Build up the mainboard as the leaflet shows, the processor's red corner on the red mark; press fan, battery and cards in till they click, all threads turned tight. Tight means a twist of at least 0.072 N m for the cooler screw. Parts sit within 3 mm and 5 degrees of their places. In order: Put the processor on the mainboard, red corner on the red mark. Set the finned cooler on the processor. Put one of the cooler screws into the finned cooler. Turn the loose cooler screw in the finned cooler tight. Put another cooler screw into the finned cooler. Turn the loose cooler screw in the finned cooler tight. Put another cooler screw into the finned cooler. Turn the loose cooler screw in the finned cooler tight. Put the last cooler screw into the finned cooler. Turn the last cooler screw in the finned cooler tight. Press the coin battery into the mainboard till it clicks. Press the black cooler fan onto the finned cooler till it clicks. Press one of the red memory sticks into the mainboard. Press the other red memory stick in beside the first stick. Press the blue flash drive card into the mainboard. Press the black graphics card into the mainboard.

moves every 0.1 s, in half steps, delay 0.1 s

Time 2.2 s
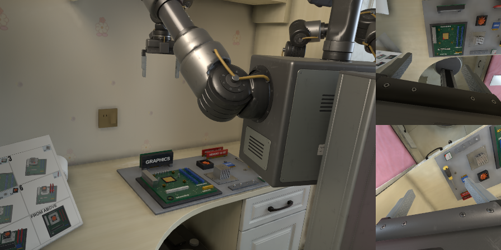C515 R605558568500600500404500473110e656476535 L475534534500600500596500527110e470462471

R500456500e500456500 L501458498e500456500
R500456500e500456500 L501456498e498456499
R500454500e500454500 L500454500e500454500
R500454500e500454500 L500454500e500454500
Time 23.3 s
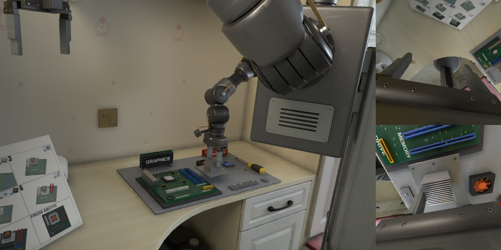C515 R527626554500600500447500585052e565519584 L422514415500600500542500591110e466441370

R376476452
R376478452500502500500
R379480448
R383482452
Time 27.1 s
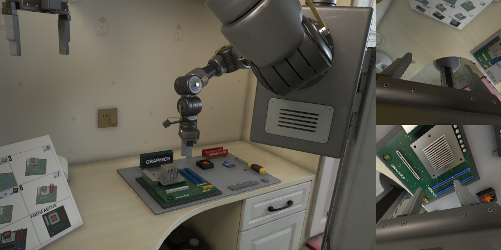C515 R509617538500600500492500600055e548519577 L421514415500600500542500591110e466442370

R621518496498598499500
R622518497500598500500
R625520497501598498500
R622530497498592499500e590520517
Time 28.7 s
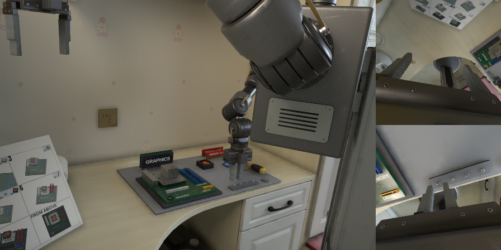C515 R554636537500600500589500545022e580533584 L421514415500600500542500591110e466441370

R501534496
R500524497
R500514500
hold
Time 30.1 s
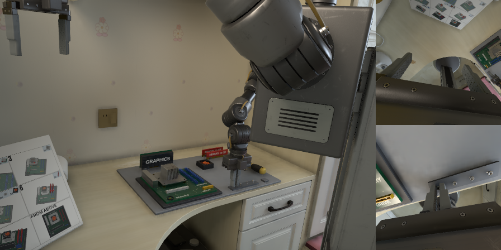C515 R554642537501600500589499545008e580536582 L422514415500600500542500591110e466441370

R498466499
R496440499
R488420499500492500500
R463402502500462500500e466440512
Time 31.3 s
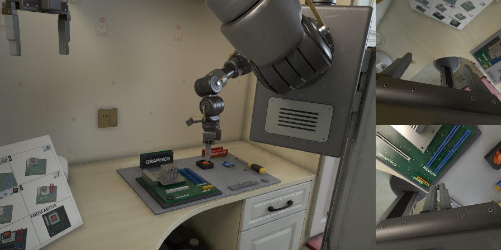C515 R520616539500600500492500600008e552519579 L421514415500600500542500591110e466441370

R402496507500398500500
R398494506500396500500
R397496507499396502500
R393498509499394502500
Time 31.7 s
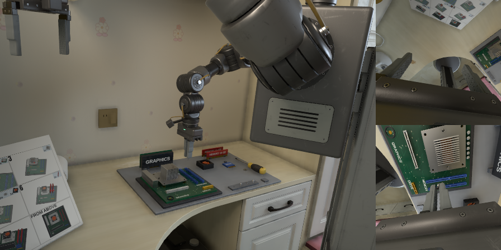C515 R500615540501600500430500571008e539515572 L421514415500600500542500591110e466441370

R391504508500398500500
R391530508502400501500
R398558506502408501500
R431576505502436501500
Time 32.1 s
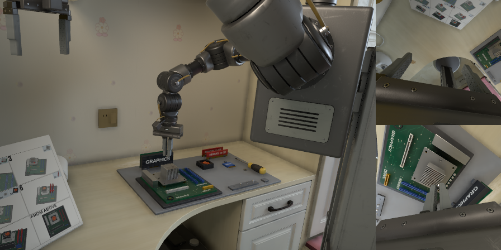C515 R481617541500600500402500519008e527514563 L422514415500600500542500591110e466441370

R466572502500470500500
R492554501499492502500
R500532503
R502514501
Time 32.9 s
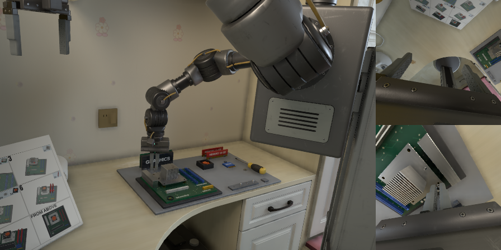C515 R472632542500600500401500490008e519524552 L421514415500600500542500591110e466441370

hold
R502500501
R502504501
R500508500
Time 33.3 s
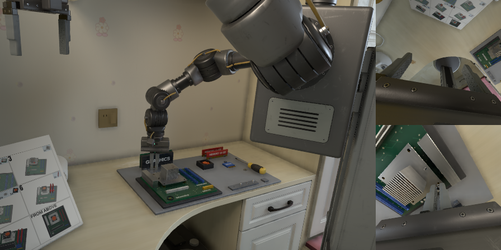C515 R472632542500600500401500490008e519524552 L422514415500600500542500591110e466441370

R500510500
R500510500
R502510501
R502510501
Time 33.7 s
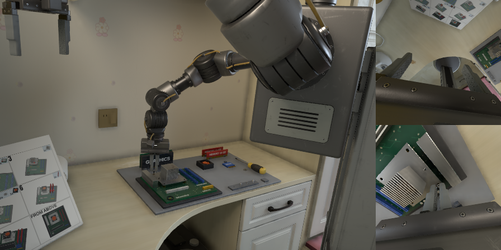C515 R472634542500600500401500490008e519526552 L421514415500600500542500591110e466441370

R500510500
R500510500
R500512500
R502510501
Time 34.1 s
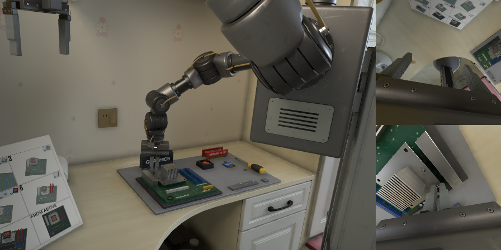C515 R472636542500600500401500490008e519527551 L421514415500600500542500591110e466441370

hold
R500500500
hold
hold
hold
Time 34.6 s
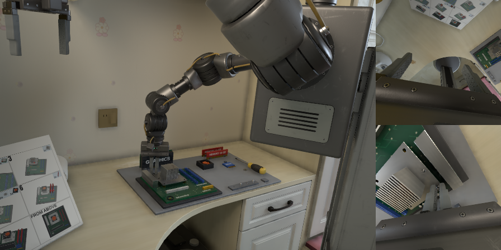C515 R472636542500600500401500490008e519528550 L421514415500600500542500591110e466441370

hold
hold
R503500500500548500500
R503500500500596500500
R503500500500626500500
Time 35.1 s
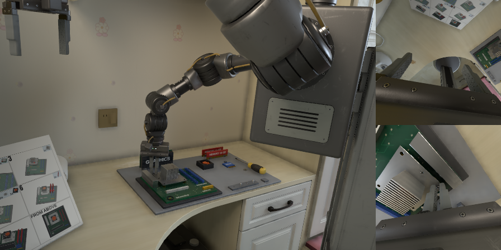C515 R472636542500600500400500509008e519528551 L421514415500600500542500591110e466441370

R500500500500630500500
R500500500500630500500
R500500500500630500500
R500500500500630500500
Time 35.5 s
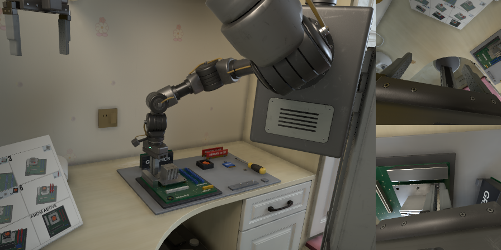C515 R472636542500600500451500587008e523535552 L422514415500600500542500591110e466441370

R500500500502630501500
R500500500502630501500
R499500502500628500500
R500500503500628500500
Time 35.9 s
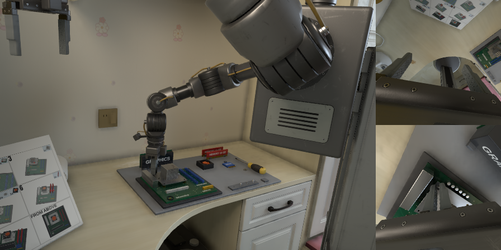C515 R472636542500600500536500593008e525541551 L421514415500600500542500591110e466441370

R500500503500630500500
R500500503502628501500
R500498503503628500500
R500498503501628498500
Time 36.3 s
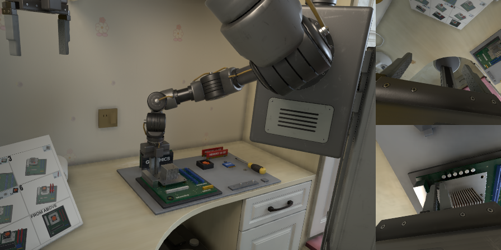C515 R472636542500600500595500532008e527545550 L421514415500600500542500591110e466441370

R500498503500628500500
R500498503502630501500
R500498503502630501500
R503498502501630498500
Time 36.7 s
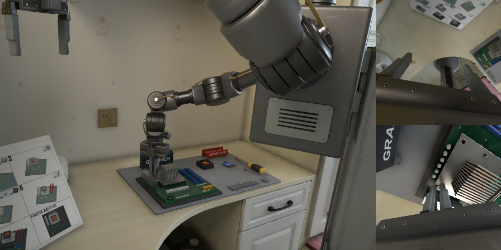C515 R471636542500600500591500458008e528549549 L421514415500600500542500591110e466441370

R503498502500630500500
R503498502500630500500
R503498502500628500500
R503498502501628498500
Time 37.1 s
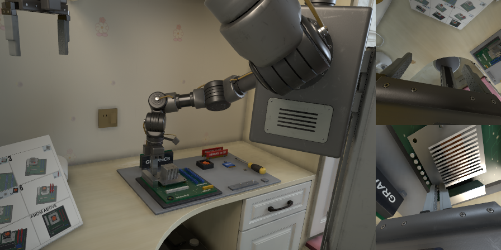C515 R471636542500600500525500403008e530553548 L421514415500600500542500591110e466441370

R502498501501628498500
R503498500501630498500
R503498500500628500500
R503498500500630500500
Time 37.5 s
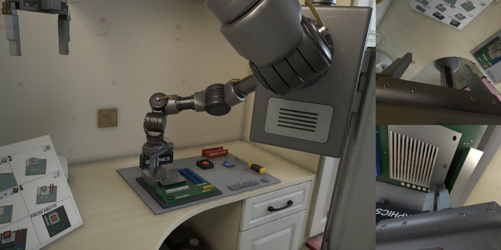C515 R471637542500600500443500418008e531556545 L421514415500600500542500591110e466441370

R503498500500620500500
R503498500500580500500
R503498500500534500500
hold
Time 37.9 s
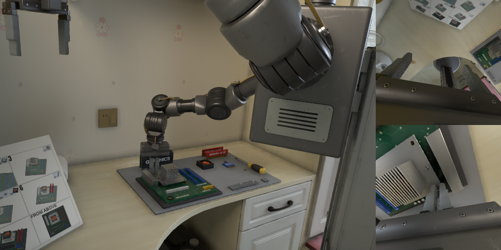C515 R472637542500600500404500473008e532559543 L421514415500600500542500591110e466441370

hold
R502498501500500500500
hold
hold
hold
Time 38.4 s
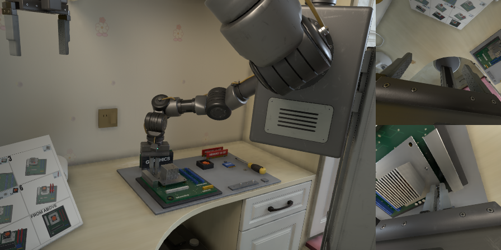C515 R472637542500600500403500474008e532559543 L421514415500600500542500591110e466441370

R500498500500498500506
hold
hold
hold
R501500498500496500500
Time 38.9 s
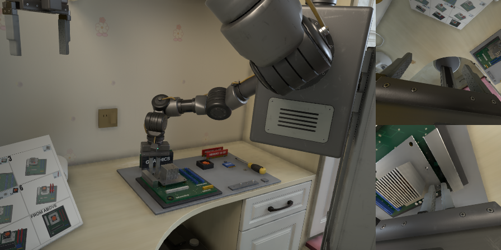C515 R472636542500600500403500474014e532559543 L421514415500600500542500591110e466441370

R501500498500458500500
R501500498500410500500
R500498500500378500500
R500500500500370500500
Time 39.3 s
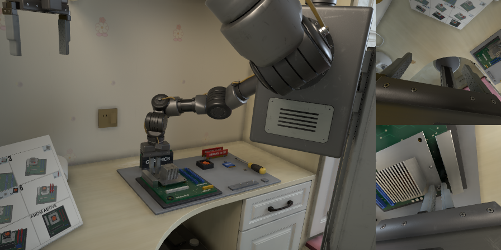C515 R472636542500600500421500439014e531557544 L421514415500600500542500591110e466441370

R500500500500368500500
R500500500500366500500
R500500500500366500500
R500500500500368500500
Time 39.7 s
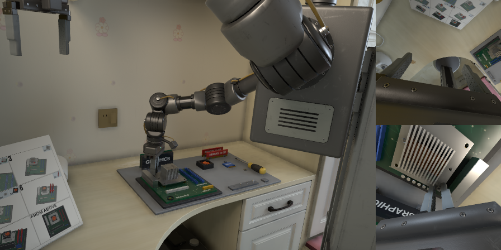C515 R472637542500600500498500400014e530554546 L421514415500600500542500591110e466441370

R500500500500368500500
R500500500500368500500
R500500500500368500500
R500500500500368500500
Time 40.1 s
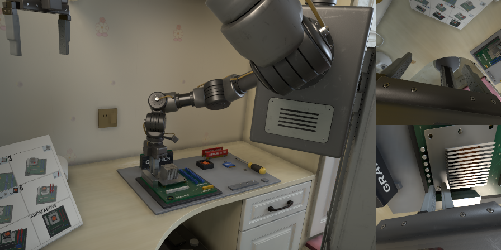C515 R472637542500600500576500435014e529550548 L421514415500600500542500591110e466441370

R500498500500366500500
R500498500500368500500
R500500500500370500500
R500500500500368500500
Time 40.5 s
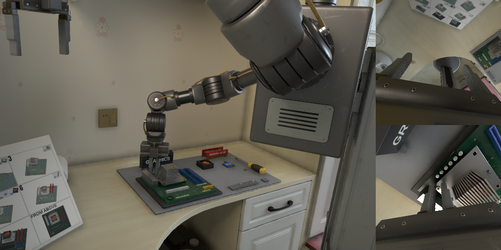C515 R472637542500600500598500520014e527546550 L421514415500600500542500591110e466441370

R502500501500368500500
R500500500500368500500
R500500500500368500500
R498498499500366500500
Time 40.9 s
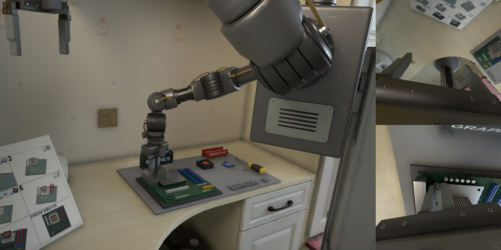C515 R472637542500600501546500589014e526542551 L421514415500600500542500591110e466441370

R500498500500368500500
R500500500500370500494
R501500498500408500500
R501500498500456500500
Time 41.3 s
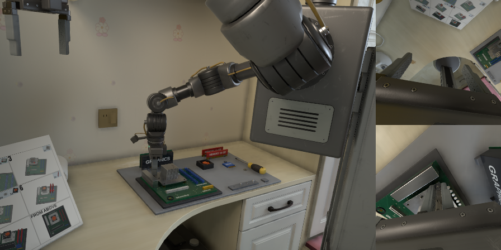C515 R472637542500600500461499592009e524537552 L421514415500600500542500591110e466441370

R502500501500490500497
hold
hold
R502500501501504498500
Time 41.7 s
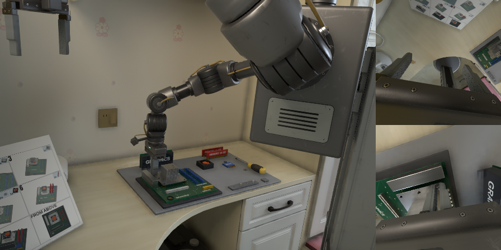C515 R472637542499600500452499588008e524537552 L421514415500600500542500591110e466441370

R502500501500540500500
R500500500500588500500
R500500500500622500500
R502500501500630500500
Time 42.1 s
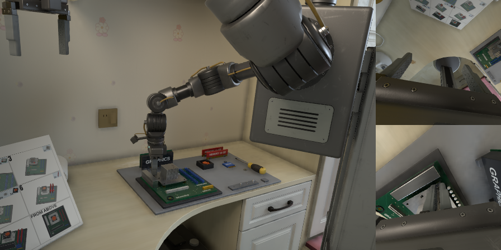C515 R472637542500600501498499600008e525540551 L421514415500600500542500591110e466441370

R502500501500634500500
R502500501500634500500
R502500501500632500500
R502500501500634500500
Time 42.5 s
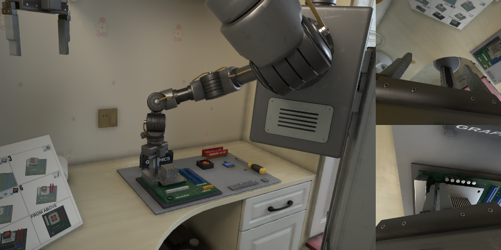C515 R472637542500600500569500572008e526543551 L421514415500600500542500591110e466441370

R502500501500634500500
R502500501500632500500
R502498501502632501500
R502498501502632501500
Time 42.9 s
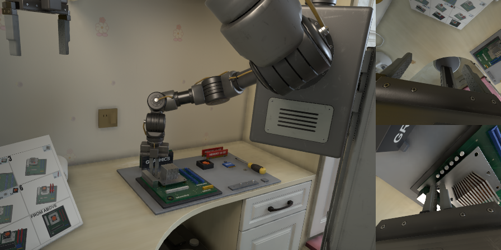C515 R472637542500600500599500490008e528548549 L421514415500600500542500591110e466441370

R502498501500632500500
R502498501500632500500
R502498501500632500500
R502498501500630500500
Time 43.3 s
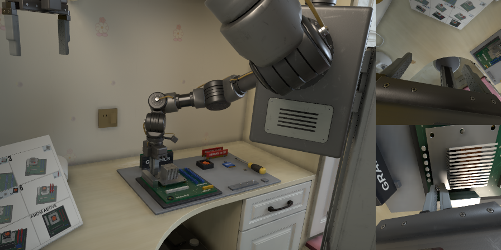C515 R471637542500600500545500411008e530553547 L421514415500600500542500591110e466441370

R502498501500632500500
R502498501500634500500
R502498501500634500500
R502498501500632500500
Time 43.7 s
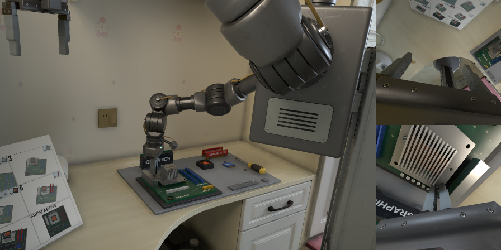C515 R471637542500600500468500405008e531556545 L421514415500600500542500591110e466441370

R502498501500632500500
R502498501500628500500
R502498501500592500500
R502498501500544500500
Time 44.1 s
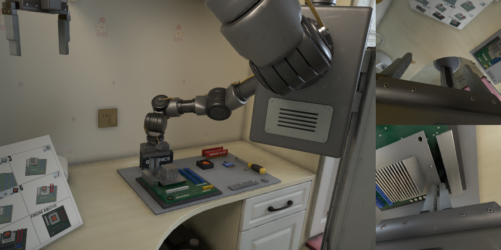C515 R472637542500600500405500468008e532560542 L421514415500600500542500591110e466441370

hold
hold
R502500501500500500500
hold
hold
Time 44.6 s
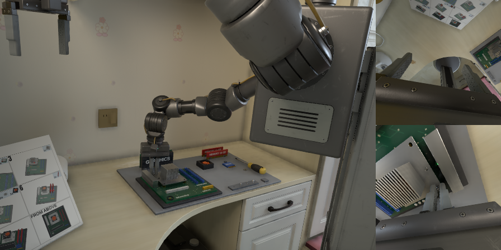C515 R472637542500600499404500474008e532560542 L421514415500600500542500591110e466441370

hold
R502500501500498500506
hold
hold
R500498497501468498500
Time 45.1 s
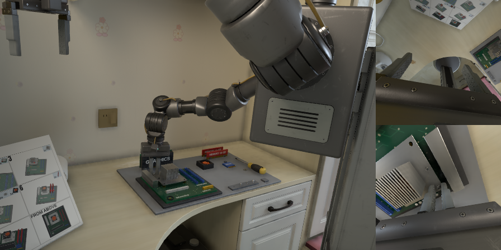C515 R472637543500600499404500474014e532560542 L421514415500600500542500591110e466441370

R498498496501420498500
R498498499500382500500
R500498500500368500500
R502498501500368500500
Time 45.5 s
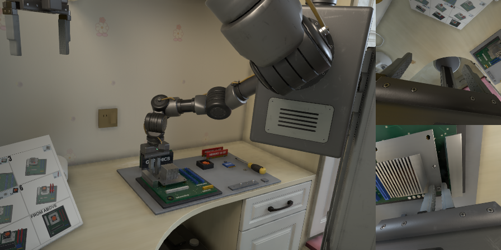C515 R472637542500600500424500435014e531558543 L421514415500600500542500591110e466441370

R502500501500366500500
R500500500500368500500
R498500499500368500500
R498500499498368499500
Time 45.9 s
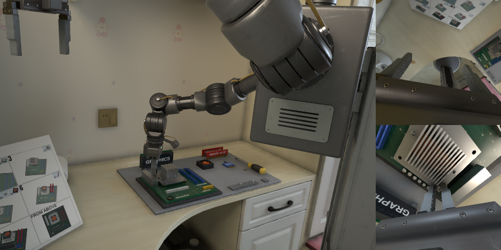C515 R472637542500600500504500400014e530555546 L422514415500600500542500591110e466441370

R502500501498368499500
R502500501500368500500
R502498501500368500500
R500498500500368500500
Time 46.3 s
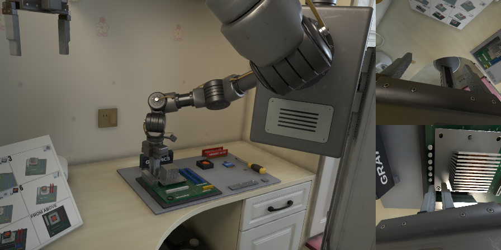C515 R472637542500600500581500441014e529551548 L421514415500600500542500591110e466441370

R498500499500368500500
R500500500500366500500
R500500500500368500500
R502500501500370500500
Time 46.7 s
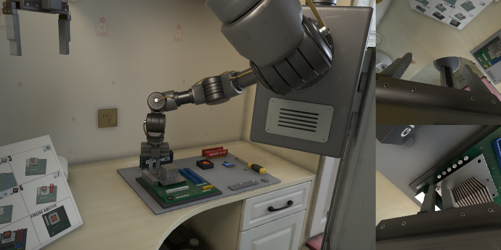C515 R472637542500600501593500537014e527546550 L421514415500600500542500591110e466441370

R500500500498368499500
R500498500498366499500
R498498499500368500500
R500500500500366500500
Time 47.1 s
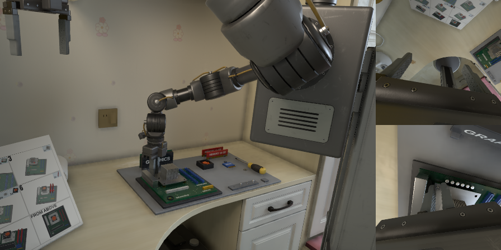C515 R472637542500600500540500592014e526543551 L422514415500600500542500591110e466441370

R500500500500368500493
R500498500500400500500
R500498500500448500500
hold
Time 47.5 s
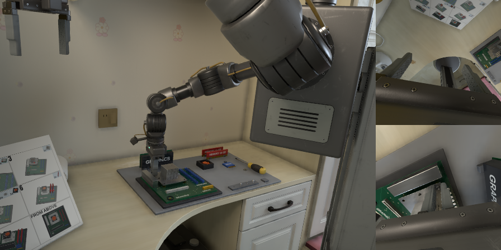C515 R472637542500600501458499591009e524538551 L421514415500600500542500591110e466441370

hold
R500500500500532500497
R500500500500580500500
R500500500500618500500
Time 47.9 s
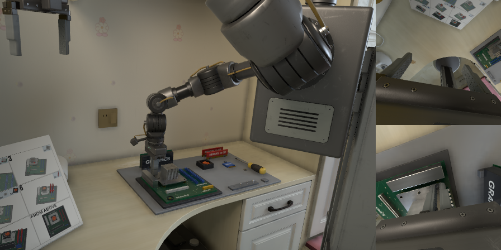C515 R472637542500600501457500590008e524538551 L421514415500600500542500591110e466441370

R500500500500632500500
R500500500502634501500
R499500502502634501500
R500498503502632501500
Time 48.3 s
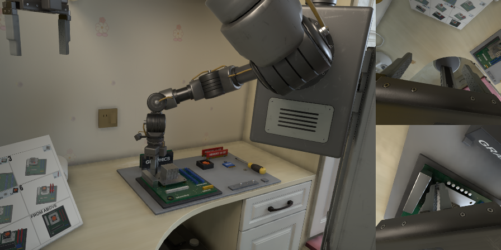C515 R472637542500600501538499592008e526543550 L421514415500600500542500591110e466441370

R500498503500630500500
R500498503500632500500
R500498503502634501500
R500498503502634501500
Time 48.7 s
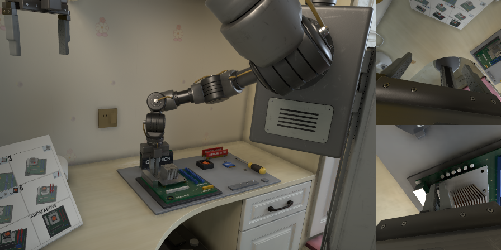C515 R472637542501600500596499529008e527547549 L421514415500600500542500591110e466441370

R500498503502634501500
R502498501502634501500
R502498501502634501500
R502498501500632500500
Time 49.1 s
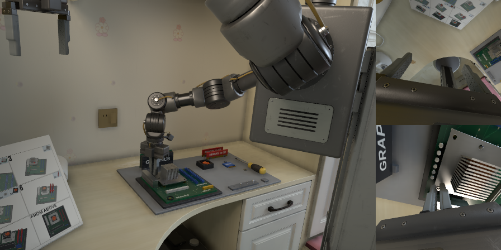C515 R471637542500600500575500434008e529553547 L421514415500600500542500591110e466441370

R502498501500632500500
R502498501500634500500
R502498501500632500500
R503498500500632500500
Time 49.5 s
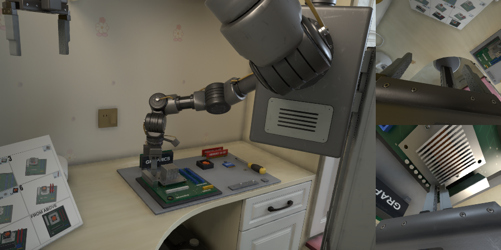C515 R471637542500600500506500400008e530555545 L421514415500600500542500591110e466441370

R503498500500634500500
R503498500500632500500
R503498500500632500500
R503498500500600500500
